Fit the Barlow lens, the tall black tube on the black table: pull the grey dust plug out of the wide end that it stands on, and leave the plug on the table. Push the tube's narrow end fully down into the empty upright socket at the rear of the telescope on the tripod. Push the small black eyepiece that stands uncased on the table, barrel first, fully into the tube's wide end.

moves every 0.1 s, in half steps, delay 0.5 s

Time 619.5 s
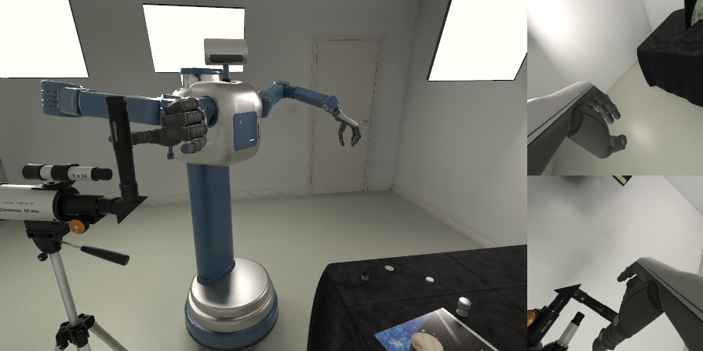C518 R444526383466500406594505467095t521487676i522644677m508562606r486557595l470555585e334509489 L634592691500600500401500513040t521464677i530403678m506403678r483402673l461399655e531510779

R466498520498492496500t500510500i500489500
R468498518498492496500t500510500i500489500
R472498516499494496500t500510500i500489500
R479500513t500510500i500489500
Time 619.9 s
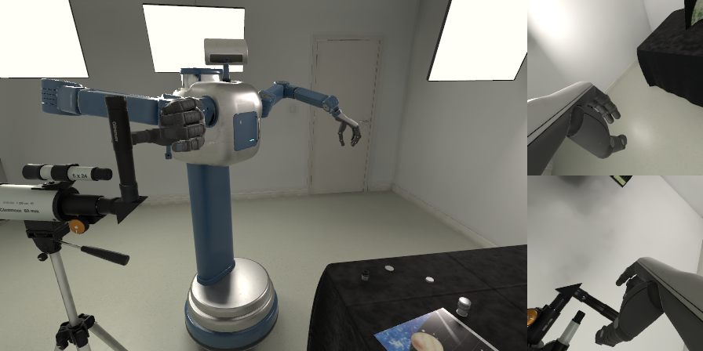C518 R442526385468500405595504468075t521500677i521630678m508562606r486557594l470556585e331507492 L634592690500600500401500513040t521464677i530403678m506403678r483402673l461399655e531510779

R487500508500498498500t500510500i500489500
R493498505t500510500i500489500
Rt500510500i500489500
Rt500510500i500489500
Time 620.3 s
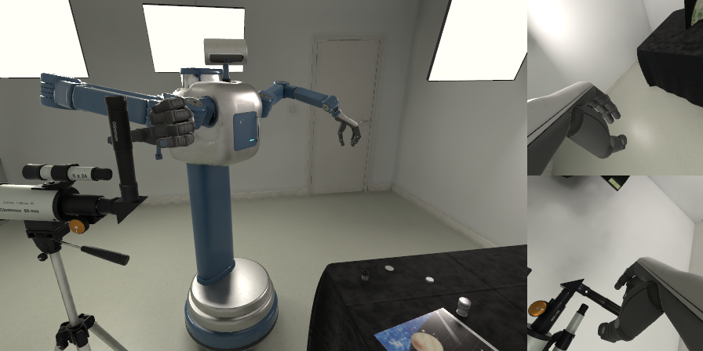C518 R436525388473500404596501473056t521512677i521616678m508562605r486557594l470556585e325503501 L634592691500600500401500513040t521464677i530403678m506403678r483402673l461399655e531510779

Rt500510500i500489500
Rt500511500i500488500
Rt500511500i500488500
Rt500511500i500494500
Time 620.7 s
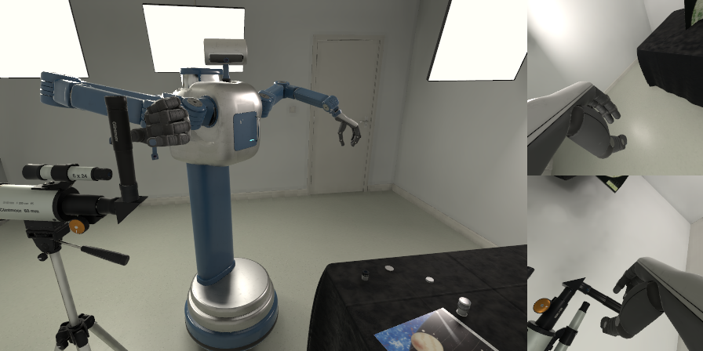C518 R435525389474500403597500474036t521524677i521603678m509561605r486557594l470556585e324502503 L634592691500600500401500513040t521464677i530403678m506403678r483402673l461399655e531510779

Rt500511500i501495500
Rt500501499i500497499
Rt500504498i501492498m500500498r500500498l500500498
Rt500502500i500499500m500501500r499500500l501500500
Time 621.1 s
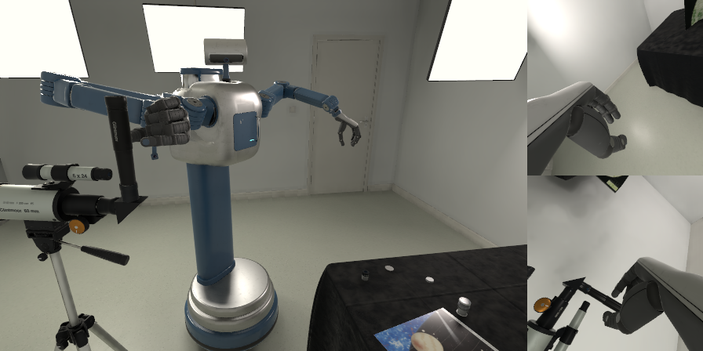C518 R435525389474500403597500474017t521537677i522589678m509561605r486557594l470556585e324502503 L634592691500600500401500513040t521464677i530403678m506403678r483402673l461399655e531510779

hold
Rt500502501m500500501r500500501l500500501
Rt500501500i500499500
R498502498500494500500t500502500i500501500
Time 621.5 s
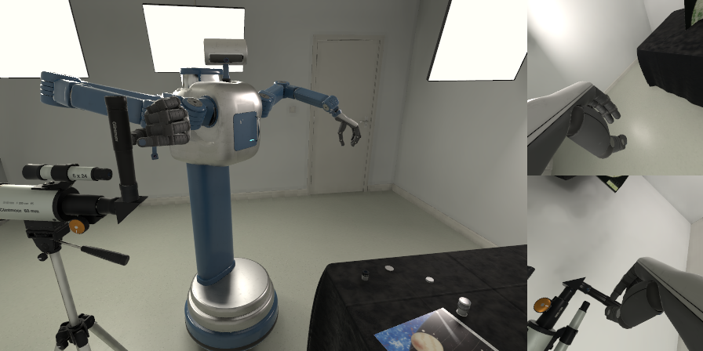C518 R435525389474500403597500474004t521545676i523581677m509561604r486557593l470556584e324502503 L634592691500600500401500513040t521464677i530403678m506403678r483402673l461399655e531510779

R497508494500488500500
R495518489500478502500i500501500
R492526485500468502500
R489532479500462502500
R489534477500460502500e469562526
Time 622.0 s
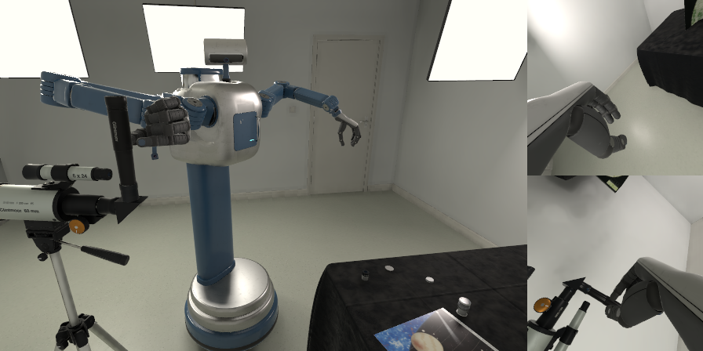C518 R435526389475500403597500475002t522548677i523582678m509562605r486557594l469556585e324502504 L634592691500600500401500513040t521464677i530403678m506403678r483402673l461399655e531510779

R491530479500466502500e479566513
R492522483500474502500e487562506
R496516486502480500500e494560499
R497514488502484500500
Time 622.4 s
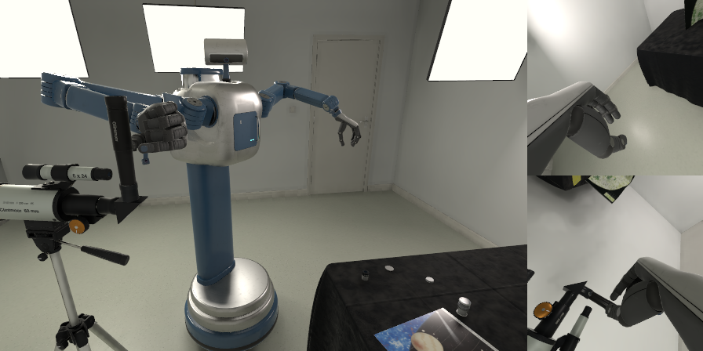C518 R435530386491500400600501491002t522549677i523583678m509562605r486557594l469556585e319506509 L634592691500600500401500513040t521464677i530403678m506403678r483402673l461399655e531510779

R498516486500486500500
R499518476500488502500
R500520472
R503514477
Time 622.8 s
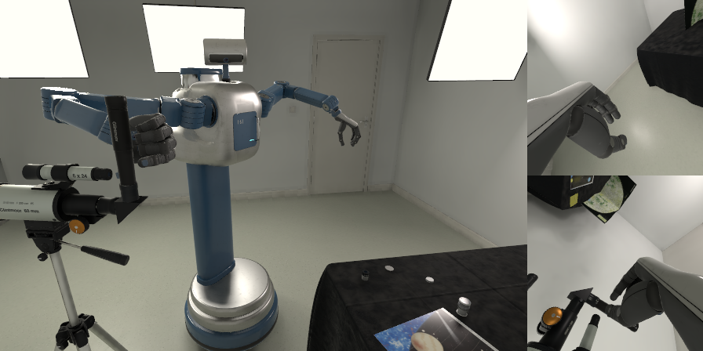C518 R435536382513500401599503513002t522549677i523583678m509562605r486557594l469556585e316519511 L634592690500600500401500513040t521464677i530403678m506403678r483402673l461399655e531510779

R503508490
R500500498500500500500
hold
hold
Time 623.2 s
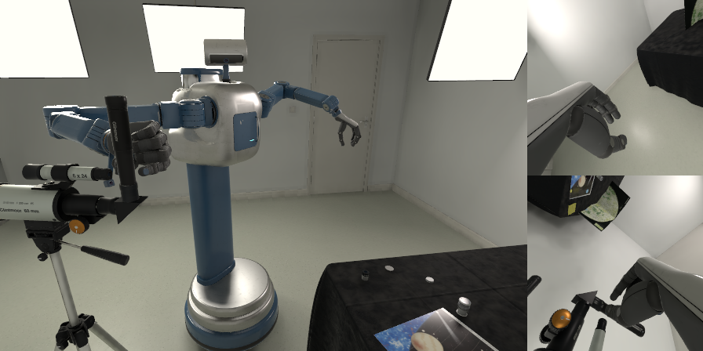C518 R435540377522501402597503522002t522549677i523583678m509562605r486557594l469556585e317533509 L634592691500600500401500513040t521464677i530403678m506403678r483402673l461399655e531511779

hold
R498498500
R500498498
R499498496
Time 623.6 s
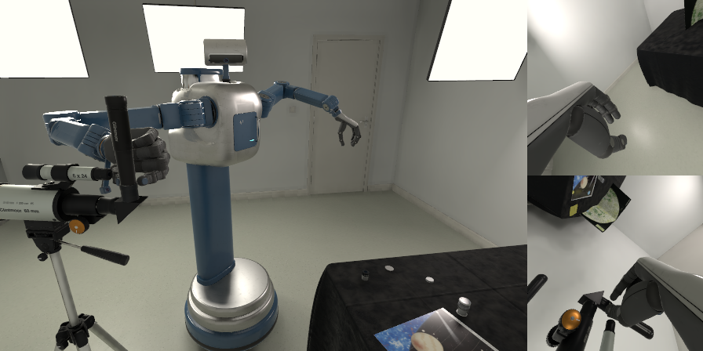C518 R436542376522501403597503522002t522549677i523583678m509562605r486557594l469556585e317534507 L634592690500600500401500513040t521464677i530403678m506403678r483402673l461399655e531511779

R499496494
R499496494
R499496494
R498498502
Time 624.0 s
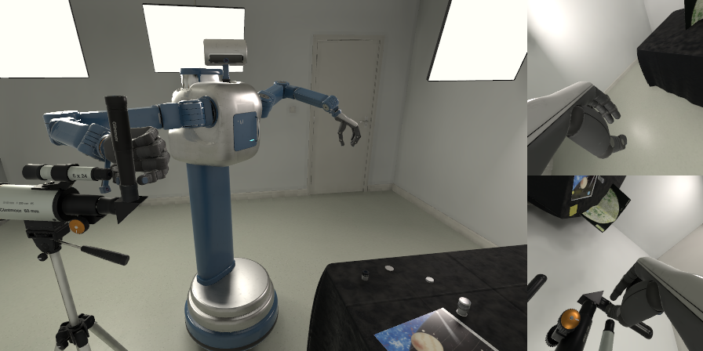C518 R436542375522501403597503522002t522549677i523583678m509562605r486557594l469556585e318534507 L634592691500600500401500513040t521464677i530403678m506403678r483402673l461399655e531511779

R499498504
hold
hold
Rt499501500
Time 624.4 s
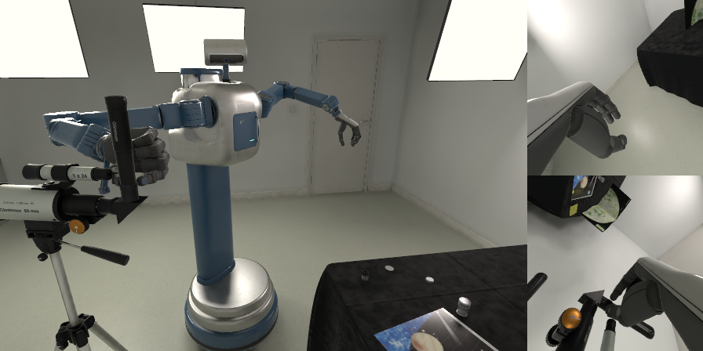C518 R436541374522501403597503522002t522550677i523583678m509562605r486557594l469556585e318535506 L634592691500600500401500513040t521464677i530403678m506403678r483402673l461399655e531511779

hold
Rt499502500i499499500
Rt500505500i500496500
Rt500506500i500496500
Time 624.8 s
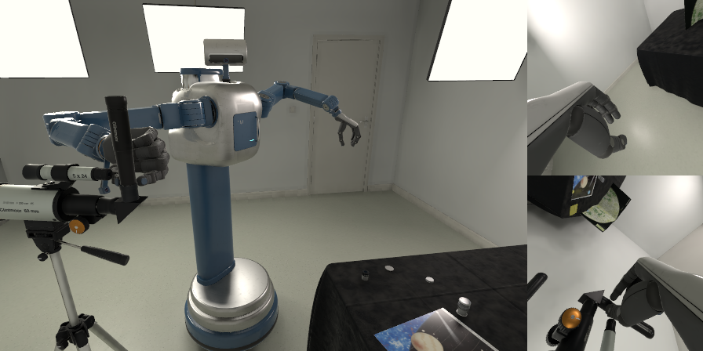C518 R436541374522501403597503522001t521550677i523583678m509562605r486557594l469556585e318534506 L634592691500600500401500513040t521464677i530403678m506403678r483402673l461399655e531511779

Rt500506499i501495500
Rt500507499i501495500
Rt500504498i500498499
Rt500508498i500495498m500500498r500500498l501500498
Ri501494497m500500495r500500496l501501496
Rt500510497r500500496
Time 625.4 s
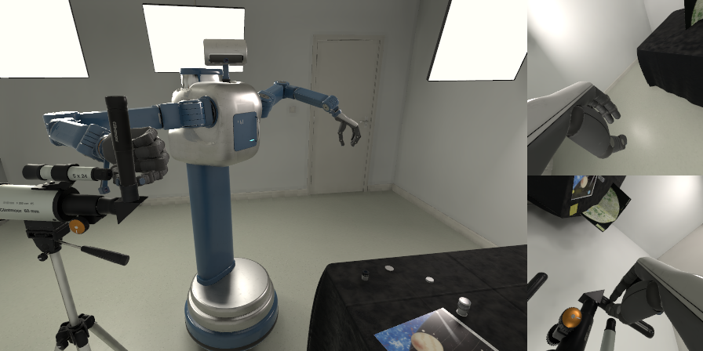C518 R436541375522501402597503522000t522552677i523580678m509562605r486557594l469556585e318534506 L634592691500600500401500513040t521464677i530403678m506403678r483402673l461399655e531511779

Ri501493498m500500495r500500496l501501496
R500498502t501509497m500500496r500500496l501501497
Rm500500496r500500496l501501497
Rm500500496r500501496l500501497
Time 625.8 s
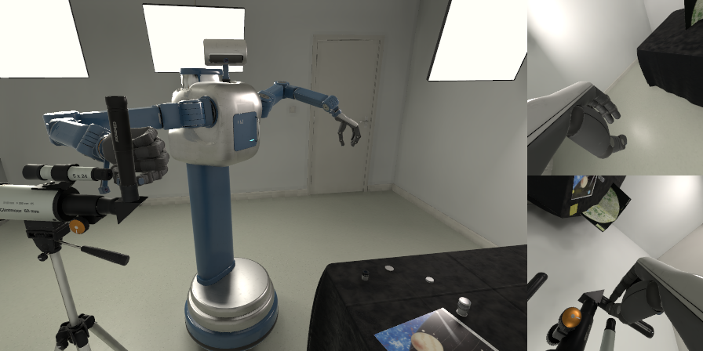C518 R436541375522501402597503522000t521554677i523578678m509562603r486557592l470556583e318534506 L634592691500600500401500513040t521464677i530403678m506403678r483402673l461399655e531511779

Rt501508498i501492498m500500501r500500501l500500501
Rt500500499i500501499m500500504r500500504l500499503
Rt499495500i500505500m500500506r500499506l501499505
Rt497496500i503505500m500500505r500500505
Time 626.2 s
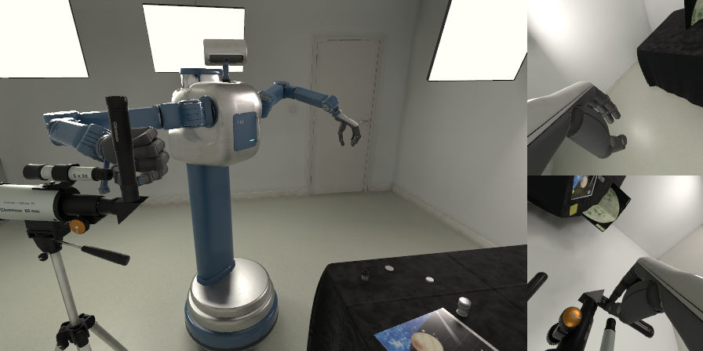C518 R436541375522501402597503522000t521554677i523578678m509562597r486557586l470557578e318534506 L634592691500600500401500513040t521464677i530403678m506403678r483402673l461399655e531511779

Rt493499500i507502500m500500504r500500504l501500503
Rt490504500i510497500m500501503l500500503
Rt490507500i509494500m500501503r500500502
Rt495507500i504494500r500500502l500500502
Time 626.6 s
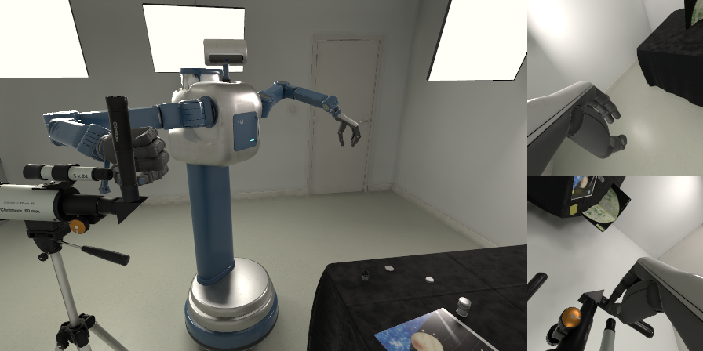C518 R436541375522501403597503522000t521552677i523579678m509562600r487557590l470557580e318534506 L634592691500600500401500513040t521464677i530403678m506403678r483402673l461399655e531511779

Rt502508499i499493499m500500502
R498498500t507509499i495491498r500500502
Rt508509499i495491498m500500501l501500501
Rt507504500i496495499m500500501
